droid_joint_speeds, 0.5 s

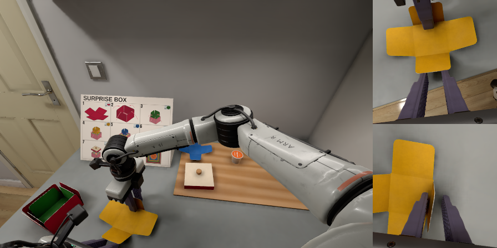R joints 82 13 -100 77 -95 77 -159, 492 -35 13, 0 0 -100, 70 -71 0, 26. L joints 86 41 -112 128 49 -55 55, 394 63 35, 32 -31 -89, -71 -70 -1, 26. Torso joints 363. Base. Camera 146 -44 551, 72 -41 -56, -50 -87 0

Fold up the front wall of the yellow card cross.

[0.00, 0.00, 0.00, 0.00, 0.00, 0.00, 0.00, 0.80, -0.09, -0.13, 0.07, -0.20, -0.27, 0.18, 0.13, 0.80, -0.001, 0.000, 0.000, 0.000]
